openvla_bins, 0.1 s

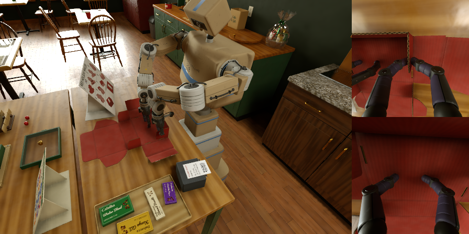R -187 38 1172, -2 76 65, 43 60 -68, 49, tips 0 -33 146, 0 32 147. L -91 88 1049, 0 65 76, 44 69 -58, 0, tips 0 7 145, 0 -7 146. Base. Camera 825, 2 -75 -66

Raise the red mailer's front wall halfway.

128 128 128 128 128 128 117 128 128 128 128 129 128 127 129 128 128 128 128 0 128 128 128 128 128 128 128 128 128
